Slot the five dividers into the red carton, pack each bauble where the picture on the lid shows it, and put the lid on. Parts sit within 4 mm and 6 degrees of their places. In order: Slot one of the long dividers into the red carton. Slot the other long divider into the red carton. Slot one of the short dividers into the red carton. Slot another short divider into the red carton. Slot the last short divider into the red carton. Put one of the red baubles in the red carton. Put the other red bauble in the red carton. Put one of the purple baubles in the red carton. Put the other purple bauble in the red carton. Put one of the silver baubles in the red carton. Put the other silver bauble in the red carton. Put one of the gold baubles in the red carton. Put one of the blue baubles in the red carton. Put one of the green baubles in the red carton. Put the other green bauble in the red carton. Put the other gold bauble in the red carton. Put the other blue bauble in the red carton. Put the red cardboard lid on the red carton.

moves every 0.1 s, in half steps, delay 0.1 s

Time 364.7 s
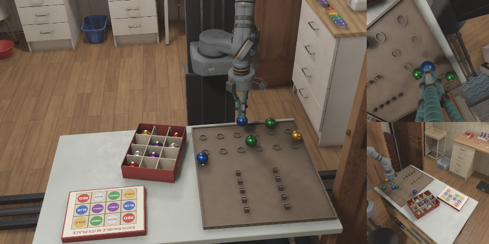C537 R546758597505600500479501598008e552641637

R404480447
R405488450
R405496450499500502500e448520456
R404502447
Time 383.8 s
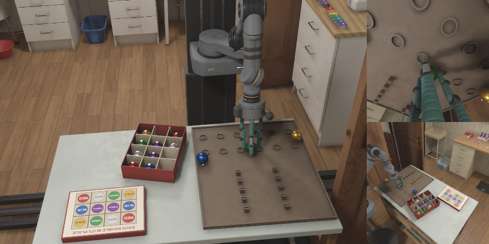C537 R555781573502597476512523597051e554654610

R502500487
R503502492500498497500
hold
hold
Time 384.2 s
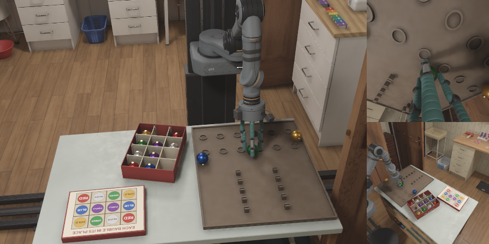C537 R556781571503597476512523597051e552654608

hold
hold
hold
R498500499500500500507
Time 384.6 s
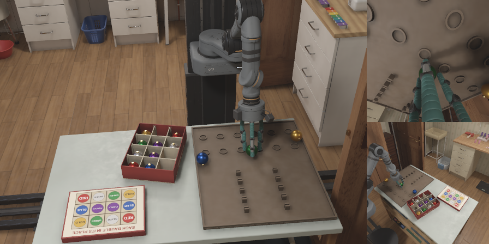C537 R556782571504597476512523597051e552654607

hold
hold
hold
hold
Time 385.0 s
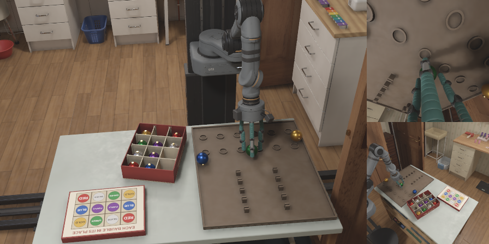C537 R555782570504597476512523597058e552654607

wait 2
Re496498492
hold
R500500500
Re492498491
